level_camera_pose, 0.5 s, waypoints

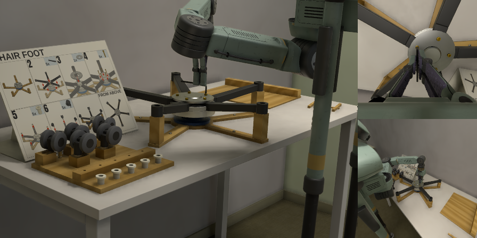R 83 375 1861, -1 100 1, -47 0 -88, 4. Base. Camera 513, 1 26 96, 100 -3 0
R521594715499600501453500412004 B500500500

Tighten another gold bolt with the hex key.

R521594716500600501435501424000
